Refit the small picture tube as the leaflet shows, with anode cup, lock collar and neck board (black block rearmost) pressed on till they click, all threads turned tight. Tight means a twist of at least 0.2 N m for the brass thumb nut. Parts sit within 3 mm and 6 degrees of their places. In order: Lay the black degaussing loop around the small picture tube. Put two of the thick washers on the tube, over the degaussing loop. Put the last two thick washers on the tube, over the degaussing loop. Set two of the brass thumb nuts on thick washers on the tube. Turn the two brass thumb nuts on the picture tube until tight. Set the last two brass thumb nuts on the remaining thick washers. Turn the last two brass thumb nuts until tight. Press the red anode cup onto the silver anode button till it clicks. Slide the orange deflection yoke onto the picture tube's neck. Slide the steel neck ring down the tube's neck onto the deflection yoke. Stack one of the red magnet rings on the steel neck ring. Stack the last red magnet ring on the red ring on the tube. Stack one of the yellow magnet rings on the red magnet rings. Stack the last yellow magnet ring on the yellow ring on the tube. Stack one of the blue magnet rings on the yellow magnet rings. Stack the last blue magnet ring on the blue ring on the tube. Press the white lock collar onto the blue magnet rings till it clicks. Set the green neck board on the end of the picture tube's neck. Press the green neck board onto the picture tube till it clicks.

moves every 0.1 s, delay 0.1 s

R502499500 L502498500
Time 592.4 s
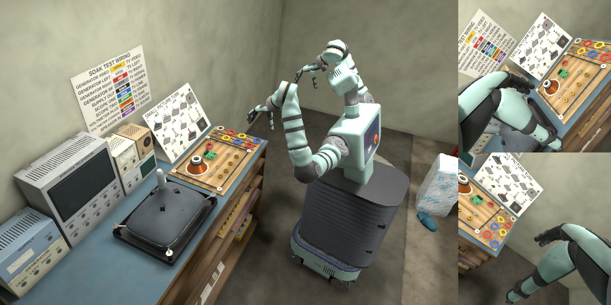C539 R595660587500600500420500560080t513490603i518589604m503590605e645639637 L536667510500600500580500440081t513510603i518411604m503410605e574681456

R503496500e505494498 L503495500
R504488499e515482495 L504488499e501491499
R505479498501500501500e521470492 L505479498501500501500e502483498
R505474498e522466491 L505473498e503476498
R504471498500500501500e521466490 L504470499e502472500
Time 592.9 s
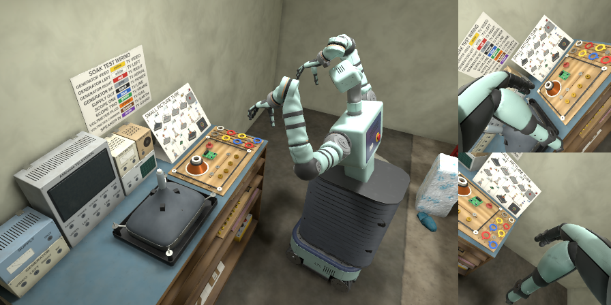C539 R595654587500600501420499560080t513490603i518589604m503590605e651632635 L536660509499600501580501440081t513510603i518411604m503410605e574677456

R501474501e515471492 L502473501e502474500
R499477502e511474494 L500477502e503475499
R499479502e509476495 L500479502e504477498
R500480502e508476495 L500479501e505477497
R501481501e508476495 L501480501e505477497
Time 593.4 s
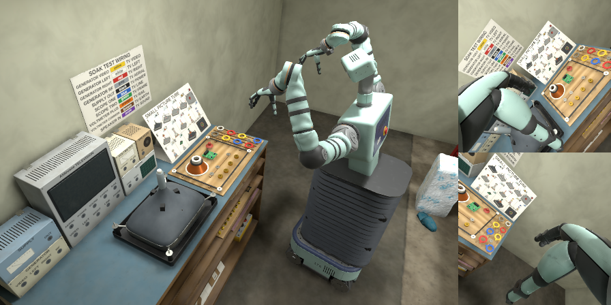C539 R595640587500600501420499560080t513490603i518589604m503590605e661612629 L536646509499600501580501440081t513510603i518411604m503410605e577660455

R501482501e507477495 L501481501e505478497
R500487502499500500500e505479497 L500486501499500500500e504481496
R499494503e502488499 L499494502
hold
R500500501
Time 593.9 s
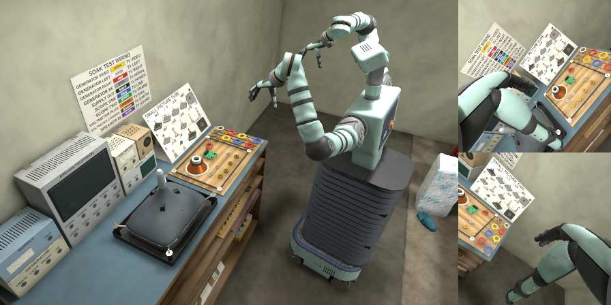C539 R595635587500600500420500560080t513490603i518589604m503590605e664604628 L536641510499600500580500440081t513510603i518411604m503410605e578652454

R501498500500500500500
hold
hold
B501503501
B503510503
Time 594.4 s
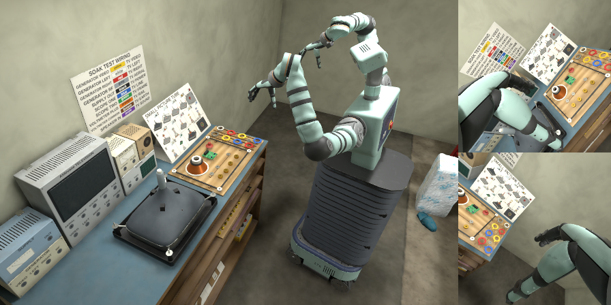C539 R595635587500600500420500560080t513490603i518589604m503590605e663604628 L536641510499600500580500440081t513510603i518411604m503410605e578652453

L500499499 B506518504
B509525506
B512532508
B514539510
B516545511
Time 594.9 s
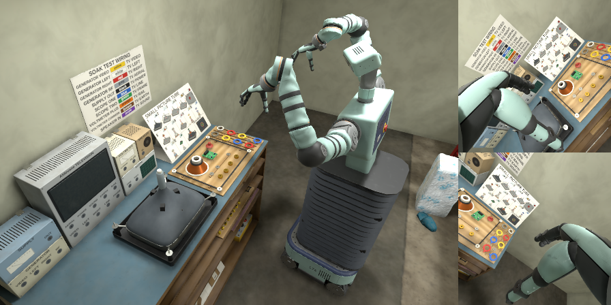C539 R580635576500600500418500558080t513490603i518589604m503590605e648604618 L523641497499600500582500443081t513510603i518411604m503410605e567652442

B518551512
B519555514
B520559515
B521562515
B522565516
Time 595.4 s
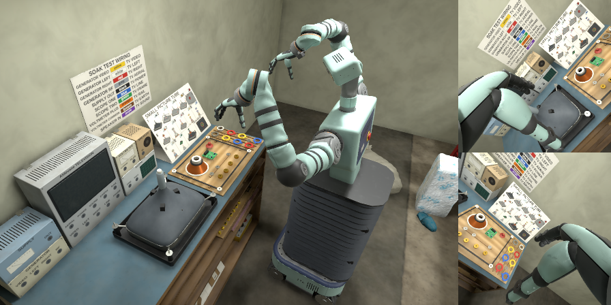C539 R555635555500600500416500554080t513490603i518589604m503590605e624604603 L502641474499600500584500446081t513510603i518411604m503410605e551652423

B523566517
B523566517
B523566516
B522564515
B521562515
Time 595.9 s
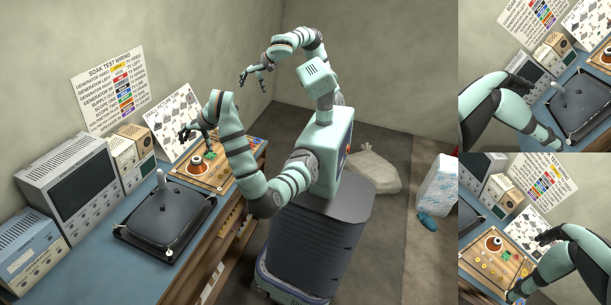C539 R520635522500600500412500548080t513490603i518589604m503590605e583604573 L473642438500600500588500452081t513510603i518411604m503410605e523652388

B520559515
B519555514
B518551513
B516545511
B514539509
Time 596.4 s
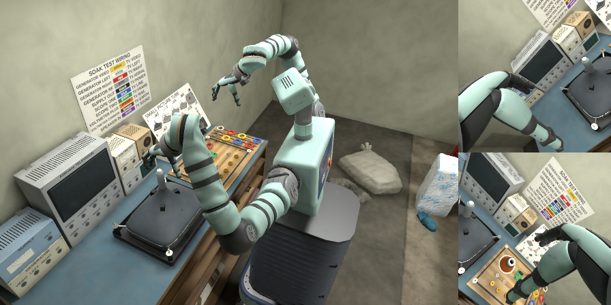C539 R496635497500600500410500543080t513490603i518589604m503590605e557604551 L453642409500600500590500457081t513510603i518411604m503410605e506652363

B511532508
B508525507
B506518505
B504510502
hold
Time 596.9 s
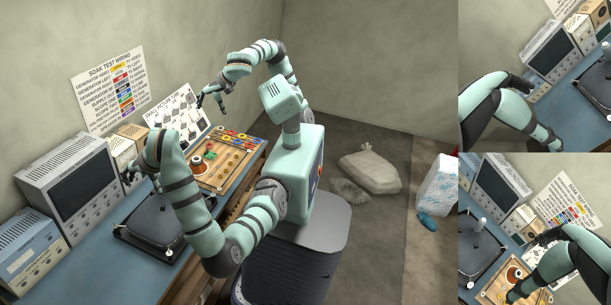C539 R487635486500600500409500541080t513490603i518589604m503590605e547604542 L446641398499600500591500459081t513510603i518411604m503410605e500652353

hold
hold
hold
hold
hold
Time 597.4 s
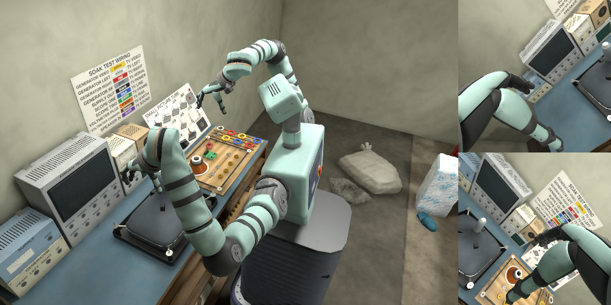C539 R487635486500600500409500541080t513490603i518589604m503590605e546604541 L446641398499600500591500459081t513510603i518411604m503410605e499652352

hold
hold
hold
hold
hold
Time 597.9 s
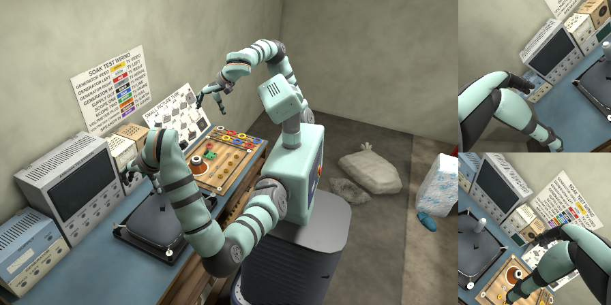C539 R487635486500600500409500541080t513490603i518589604m503590605e546604541 L446641398499600500591500459081t513510603i518411604m503410605e499652352

Li499500500m500511500
Li497500500m500533492
Li496500500m501548473
Li496500500m502541461
Lm502522465
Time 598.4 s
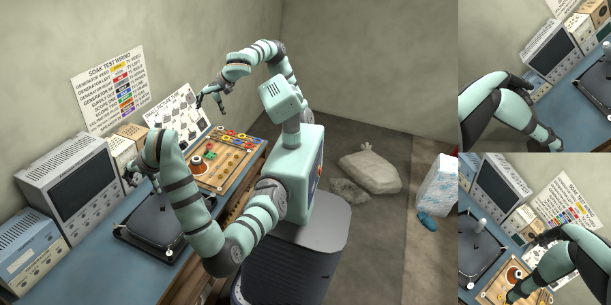C539 R487635486500600500409500541080t513490603i518589604m503590605e546604541 L446641398499600500591500459064t513510603i514411604m504457582e499652352

hold
Lm500501493
Lm500500498
hold
hold
Ri501500500m501500500
Ri502500500
Rm502500500
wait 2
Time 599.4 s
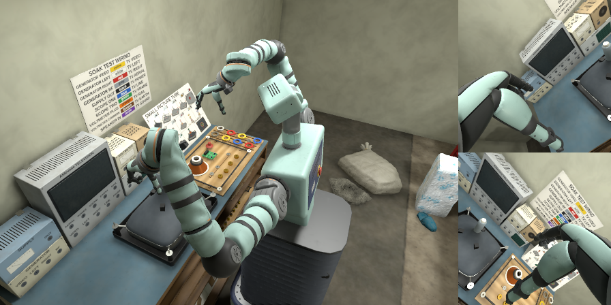C539 R487635486500600500409500541080t513490603i520589604m505590605e546604541 L446641398499600500591500459060t513511603i513412604m505463563e499652352

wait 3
R501501499498500499500
R501504497494499498500
R500507494489499497500e494505508
R500510491484499494500e493507510
R501512486478500492500e489511514
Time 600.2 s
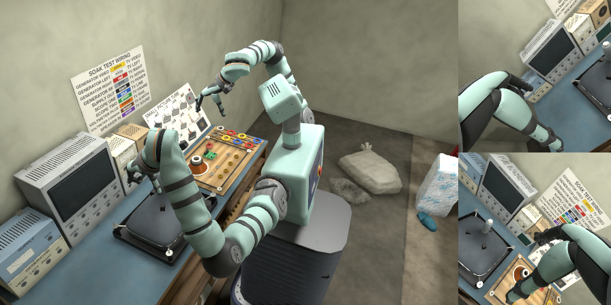C539 R486637484503600491409507540080t513490603i520589604m506590605e544606543 L446641398499600500591500459060t513511603i513412604m505463563e499652352

R502512482472501490500e486515519
R504508479466503487500e485519523
R506503477461506483500e485522525
R506494477455509478500e485526528
R504483480450513473500e486530530
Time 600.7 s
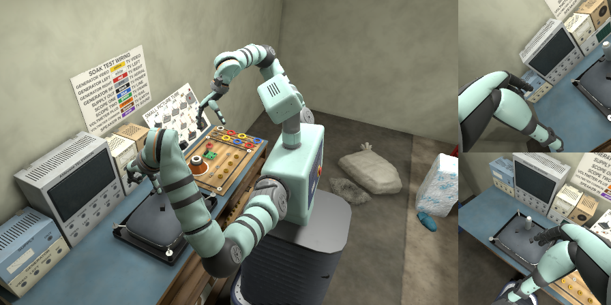C539 R488642471521577440416546529080t513490603i520589604m506590605e537614553 L446641398499600500591500459060t513511603i513412604m505463563e499652352

R498472487447518467500e488534532
R490462499444521461500e490537533
R479457515442524454500e493541534
R466458533441525447500e496545534
R454467553441526443500e501546533
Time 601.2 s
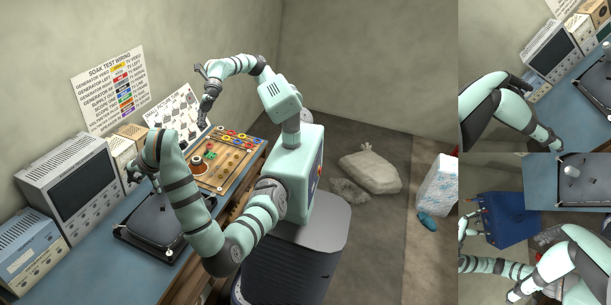C539 R480620468499465406477591466080t513490603i520589604m506590605e532636574 L446641398499600500591500459060t513511603i513412604m505463563e499652352

R445484570441526439500e506545531
R442507583440525436500
R445532590441525435500
R455556591442524435500
R470576588444525437500
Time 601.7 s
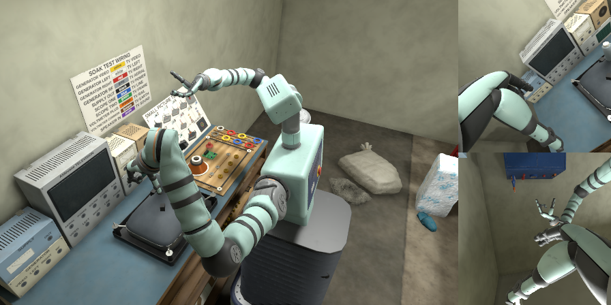C539 R450620507414453480513518402080t513490603i520589604m506590605e537654586 L446641398499600500591500459060t513511603i513412604m505463563e499653352

R487587583447527441500e524540519
R505586579452528447500e528539517
R522579578458529452500e533533515
R537568574465530458500e538525513
R548558565471528463500e538519510
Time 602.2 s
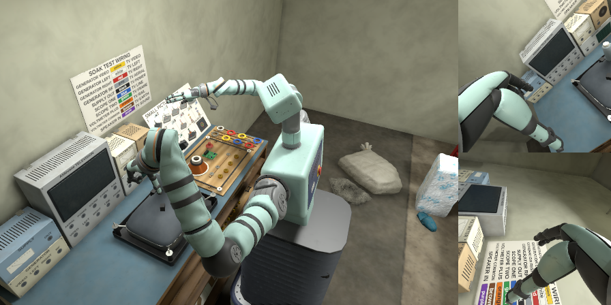C539 R448672557429566522436450442080t513490603i520589604m506590605e557677598 L446641398499600500591500459060t513511603i513412604m505463563e499652352

R552547552477524467500e535514507
R552539539481519470500e532510505
R550530529485516474500e527505503
R545522521489513478500e523503502
R538515515492510482500e518501501
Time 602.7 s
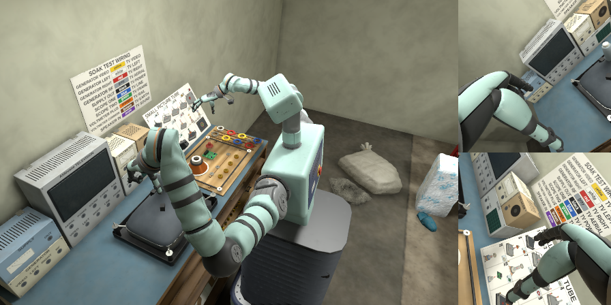C539 R477696580482598507402482488080t513490603i520589604m506590605e574682601 L446641398499600500591500459060t513511603i513412604m505463563e499653352

R529510510494507486500e512500500
R520505506496504491500e508500500
R511501503498502495500e503500500
R505500501
hold
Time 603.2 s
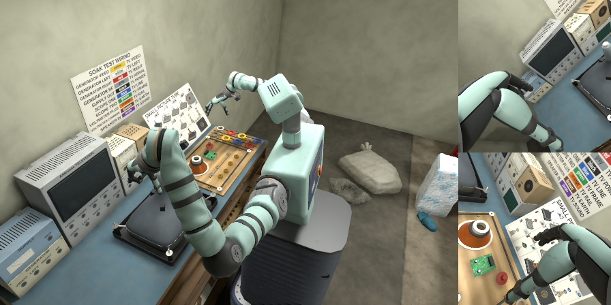C539 R489700584500600500400500498080t513490603i520589604m506590605e579682601 L446641398499600500591500459060t513511603i513412604m505463563e499652352

hold
hold
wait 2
R502498499
R502497499
hold
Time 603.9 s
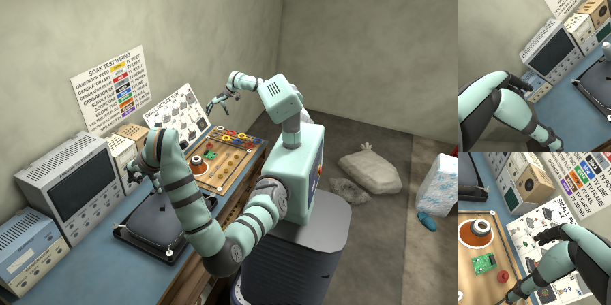C539 R489700583500600500400500498080t513490603i520589604m506590605e579682601 L446641398499600500591500459060t513511603i513412604m505463563e499652352

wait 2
L501499499
L501499498501499500500
L501500495502498501500
L500501492503497502500
L499503490504496502500e499512496
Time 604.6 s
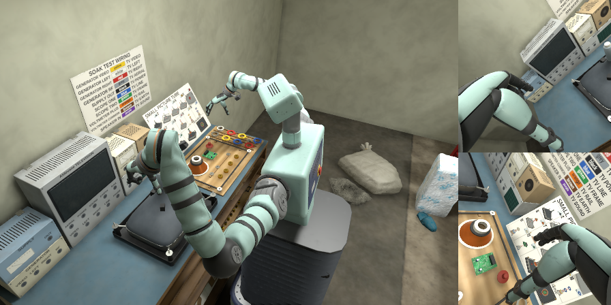C539 R489700583500600500400500498080t513490603i520589604m506590605e579681601 L446642397498600502592502461060t513511603i513412604m505463563e500654351

L498505489505495501500e497516496
L496507490506495501500e497518496
L494510492507495502500e496521496
L493512496508496502500e492525498
L491513501509497501500e486527502
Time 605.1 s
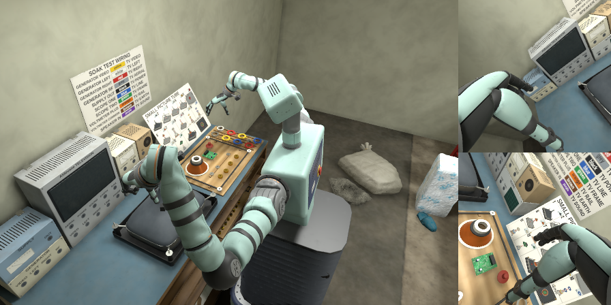C539 R489700583500600500400500498080t513490603i520589604m506590605e579681601 L442646392495599513595509470060t513511603i513412604m505463563e498665349

L488514508510499501500e481529506
Re499501500 L485513518510501501500e476528511
L484511529509503501500e471526517
L486507540509505502500e466524524
L489501551508507503500e462519531
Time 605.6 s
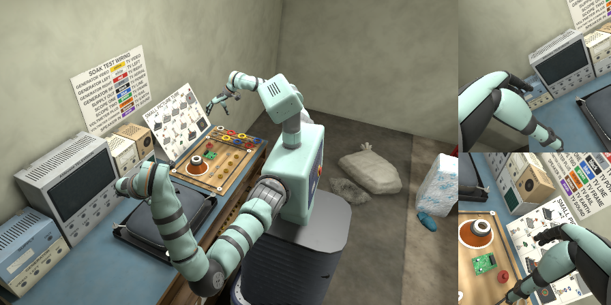C539 R489700583500600500400500498080t513490603i520589604m506590605e579682601 L434654402494595530594515471060t513511603i513412604m505463563e484680356

L493495561506510504500e460512537
L500491572505513505500e460505542
L510491587504517504500e459500551
L524497599501522501500e461495558
L539502604498525500500e466490563
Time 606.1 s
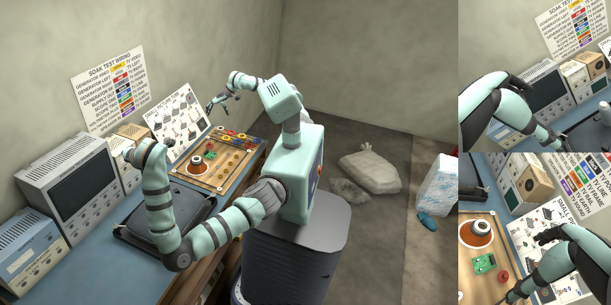C539 R489700583500600500400500498080t513490603i520589604m506590605e579681601 L434652443498592538584523450060t513511603i513412604m505463563e462680381

L552505599496526500500e473486563
L562508588494525501500e481481559
L566511575492523503500e488477556
L566514560491521504500e494477552
L562516547491518505500e499477546
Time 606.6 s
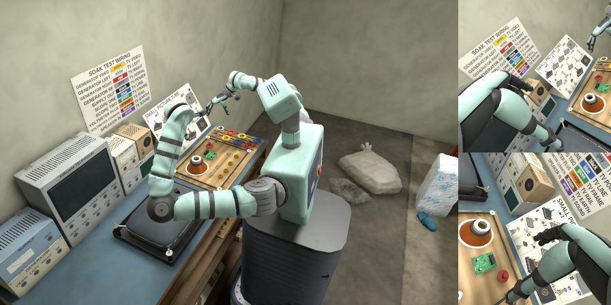C539 R489700584500600500400500498080t513490603i520589604m506590605e579681601 L464657491509597522553514416060t513511603i513412604m505463563e453666412

L556518535491515505500e503478541
L547518525492512505500e505481534
L537517516493509504500e506484526
L528514510494507503500e505489520
L519509505496505503500e504492513
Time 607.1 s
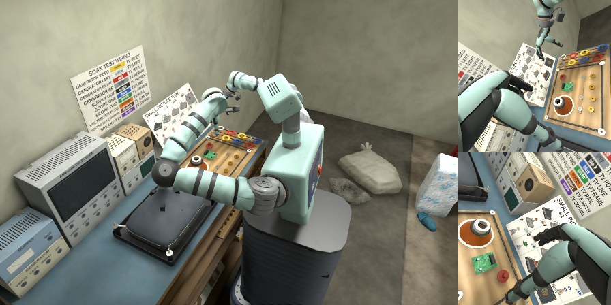C539 R489700584500600500400500498080t513490603i520589604m506590605e579681601 L488667506503600504532503405060t513511603i513412604m505463563e455656428

L510505502498503502500e502496507
L504501499
hold
hold
hold
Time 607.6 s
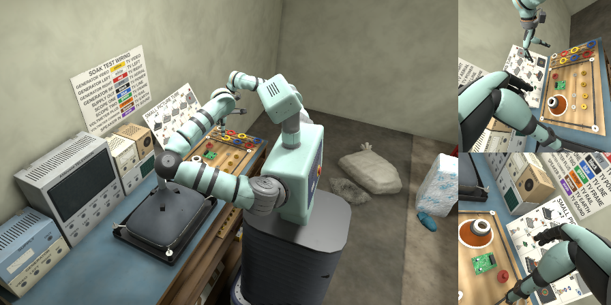C539 R489700584500600500400500498080t513490603i520589604m506590605e579682601 L493670508500600500527500404060t513511603i513412604m505463563e457653431

hold
hold
L501498498
hold
L501498497
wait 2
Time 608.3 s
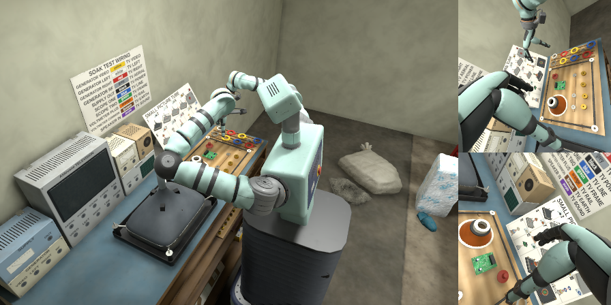C539 R489700584500600500400500498080t513490603i520589604m506590605e579682601 L494670508500600500527500404060t513511603i513412604m505463563e457653431

L501498499
R499501502t500504501i500492501m500495500 L501504499t500495501i500505501
R496506509t500510501i500487501m500489500 L500516500t500490501i500511501
R492512517500499500500t500511501i500486501m500488500 L499529501500499500500t500488501i500512501
R488518524501498500500t500512500i500496500m500488500 L499540501t500488500i500509499e494534503
R485521528501498500500t500505500i500496500m500495500 L499547502t500495501i500501500
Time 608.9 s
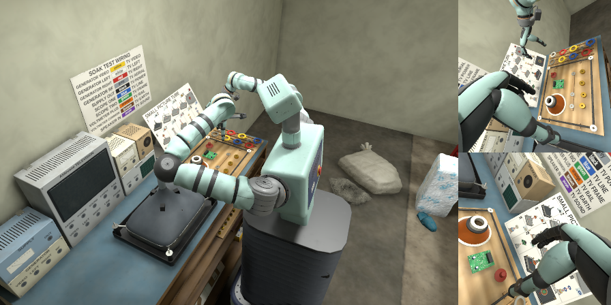C539 R486704589500600499400500497065t513499605i520576606m505579605e577686601 L494679509500600500528500404044t513500605i513424606m505463563e455661432

R485522530501498500500t500505500m500496500 L500549502500499500500t501480499i501516499m500500498
R485523530501498500500t500509500i500495500m500496500 L500549501t500495500i500504500m500500499
R485523530501498501500t500502500i500499500m500498500 L500548501500499500500t501481498i501518498m500500498e500546500
R485522530501498501500 L500548502t499508500i499492500m500500501
R486521530501498500500 L499548502501499500500
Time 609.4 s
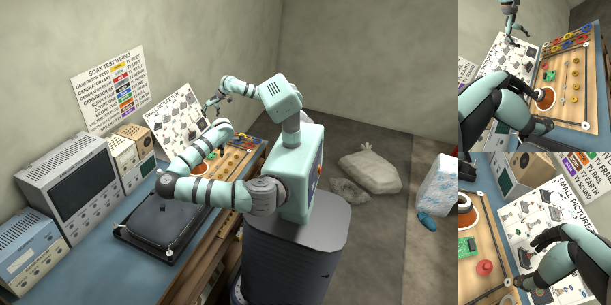C539 R478718607500600499400500493052t513508605i520572606m505572605e568696598 L493707510500600499530499405021t513484604i513438605m505463561e454684432

R487518526501498500500 L499543501
R490513518 L500533501
R495508511501499501500 L501521500500499500500
R498502505 L501508499
hold
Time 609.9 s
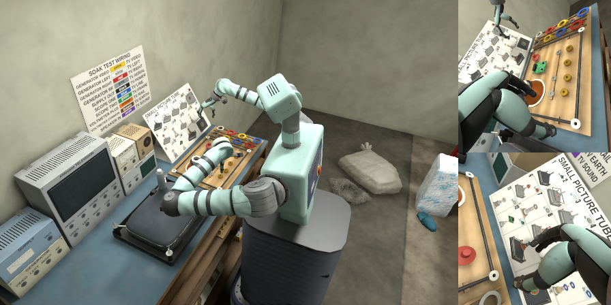C539 R472726618500600499401500489054t513506605i520573605m505573605e561698596 L492725512501600500531500405037t512495605i513427606m505463562e457697430

hold
R501498498
hold
hold
L500498499
hold
L500499499
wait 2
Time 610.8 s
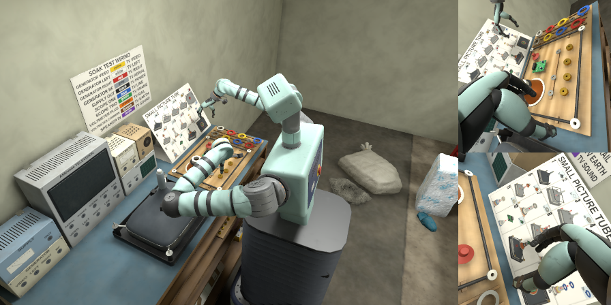C539 R472726618500600500401500489054t513506605i520573605m505573605e561699596 L492726512500600500531500405037t512495605i513427606m505463562e457698430

R501505499t500505500i500496500m500495500 L501505498t500496500i500503500
R501513499t500510500i500490500m500489500 L501513498t500491500i500509500e505516496
R500516498t500505500i500498500m500498500 L501516499t500490500i500510500
R500516498t501519497i500491499m500491498 L500517499t500498500i500502500
R501516499t500502500i500497500m500497500 L500517498t502482497i502517497m500500498
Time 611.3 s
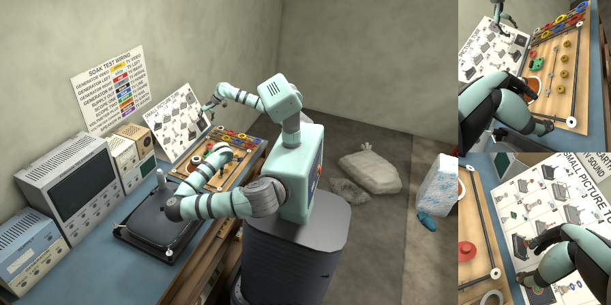C539 R472733618500600500401500489039t513515604i520567605m505566605e561702595 L492733512500600500531500405025t512487605i513435606m505463562e459704429

R501516498t500501500i500498500m500498500 L501517498t500499500i500503500m499500500
R501516498t501514496i499491498m500491498 L501517498i500502500m500500501
R500517499t500499500i500498500m500499500 L500517498t499504501m500500501
R500516498t500509498i500494499m500495499 L500517498t500501500
R501516498t499491502i501503501m500504501 L501517499i500499500
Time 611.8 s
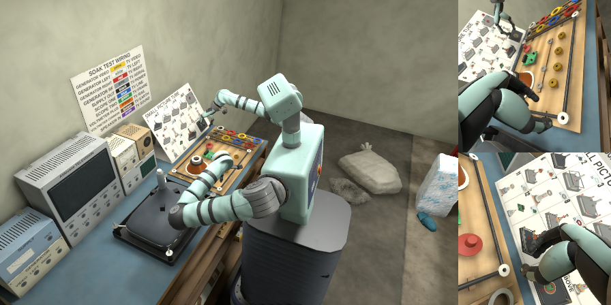C539 R472743618500600500401500489024t513523603i519560605m505559604e561707593 L492743511500600499531499405020t512484605i513439606m505463562e462711426

R501516499m500503501 L501517499
R500516499 L501516498
R500515499501501500500 L501515498501501500500
R501513498 L500514498
R501507498 L500507499
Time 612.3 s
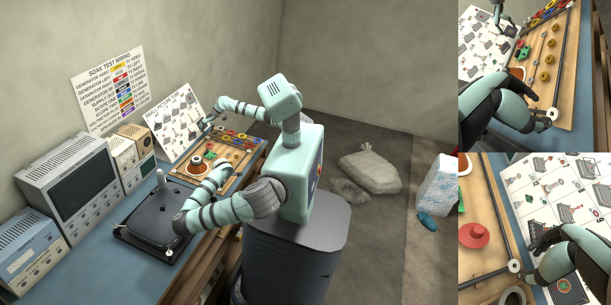C539 R472753618500600500400500490032t512517605i520562605m505562605e561711591 L492753511500600500530500405020t513483605i513438606m505463562e465717423

L501501499
hold
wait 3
R500497498
hold
hold
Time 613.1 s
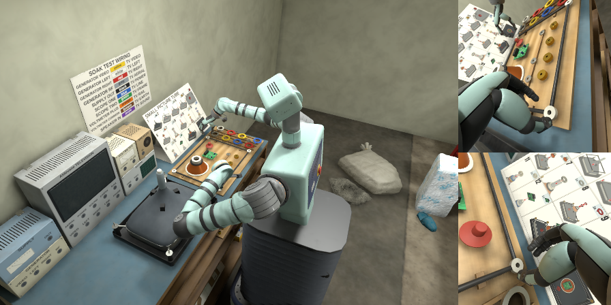C539 R472753618500600500400500490033t512517605i520562605m505562605e561711591 L492753511500600500530500405020t513483605i513438606m505463562e465718423

R501498498
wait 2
R501506499 L500506499
R501513499 L500514499
R501516498 L500517499
R501514498 L499515499
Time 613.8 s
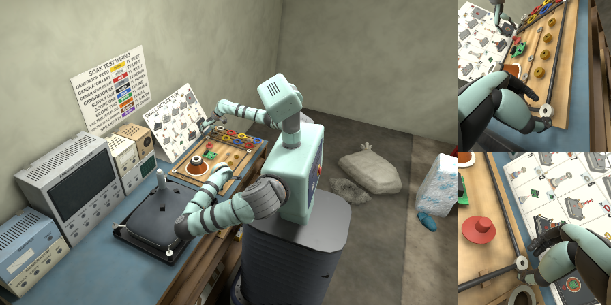C539 R472759617500600500400500490033t512517605i520562605m505562605e560713590 L492759511501600500530500405020t513483605i513438606m505463562e467720422

R501507498 L500508499
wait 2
R501498499
Rt500504500i500497500m500497500 Lt500497500i500503500
Rt500506500i500495500m500495500 Lt500495500i500506500
Ri500495500m500495500 Lt500495500
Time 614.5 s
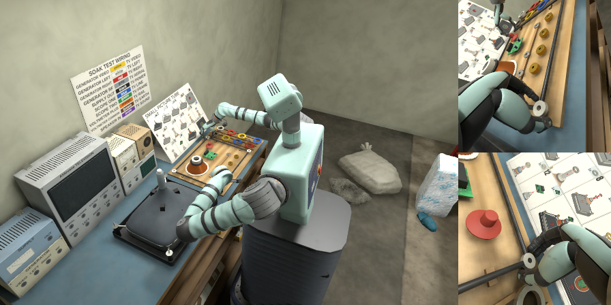C539 R472761617500600500400500490030t513518605i520560605m505561605e560714589 L492761511500600500530500405018t513482605i513439606m505463562e468722421

Rt500505500i500495500m500495500 Lt500495500i500506500
Rt500504500i500495500m500495500 Lt500496500i500506500
Rt500504500i500495500m500495500 Lt500496500i500501500
Rt500499500i500499500m500495500 Lt500496499i500506498
Rt500504499i499497499m500498499 Lt501488496i502513495m500500498
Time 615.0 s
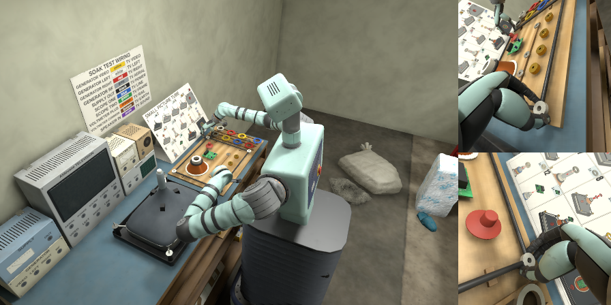C539 R472761617500600500400500490019t513522605i520554606m506553606e560714589 L492761511500600500530500405011t513477605i513445606m505463562e468721421

Rt501513496i499494498m500495497 Lt502481493i503520492m500500497
Rt502521493i499491497m499493496 Lt502480493i503520492
R500496499t501516495i499493498m499495498 L501496499t501487496i502513496m500500497
R500484498 L500485499t500493498i501508498m500500497
R501470498i499492498m500494498 L500471498
R500457497t501516495i499491497m500493497 L500458497t500491498i501509498m500500497
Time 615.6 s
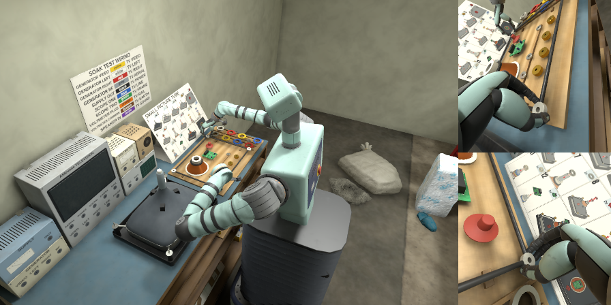C539 R472755617500600501400500490016t513525604i520554605m505553605e561712591 L491755511500600500530500405009t513476604i513446605m505463557e466719422

R499448495t501518494i498490497m500491496 L499450495t500492498i501509498
R496446489t501519493i498489496 L496448490t500491498m500500498
R492448483 L493449483t500489497i502512496m500500498
R489452476500499500500 L490452477t500487496i502514495m500500498
R486455471 L487455472499499500500t501485495i503515494
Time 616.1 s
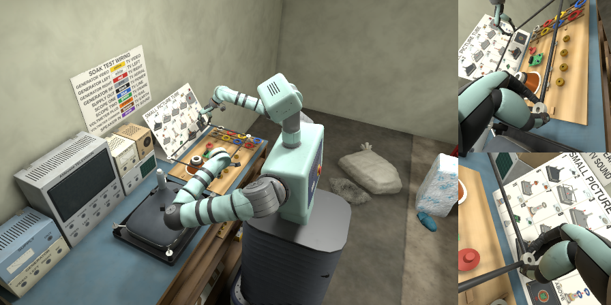C539 R469729611500600501401500490016t513525604i520554605m505553605e560701595 L488729505500600501530501405009t513476604i513447605m505463554e457701420

R485457468499499500500 L486457468t501483494i503517494m500499498
R485458467 L485458467t501481493i503518493
R485459467 L485459467
R484459466 L485459467t501482494e503470462
R484458466500499500500 L485458467e507472461
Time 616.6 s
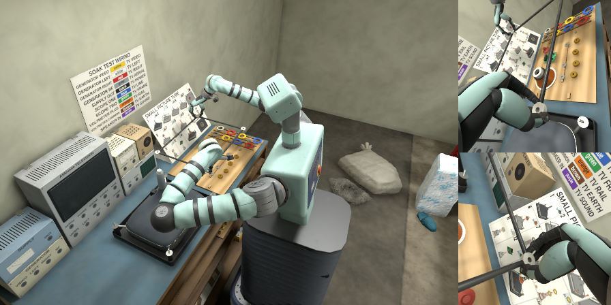C539 R460707593500600500401500489016t513525604i520554605m505553605e550690595 L480706488500600500531500405008t513476604i513447605m505462552e455681401

R484459467t500518494 L485459467e511472461
R485458467 L485459467500499500500e515473462
R485460466 L484460466e518477463
R483465463499499501500 L483465463
R481473459 L481472459
